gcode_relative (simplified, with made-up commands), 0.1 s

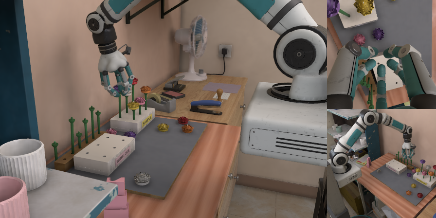R 638 -173 207, -15 -20 -97, -42 90 -12, 25, tips 0 -24 145, 19 -6 145, 11 15 145, -11 15 145, -18 -6 145. Base. Camera 102 824 521, 33 -89 -32, -94 -35 1

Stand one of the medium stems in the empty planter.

G91 G1 X13.7 Y3.8 Z-5.7 A1.7 B-1.5 C-2.8 S26.2
M100 (thumb) 0.0 3.9 -1.8
M100 (index) -5.7 1.5 -2.6
M100 (middle) -3.7 -4.9 -2.6
M100 (ring) 3.5 -4.5 -2.6
M100 (little) 5.7 1.9 -2.6
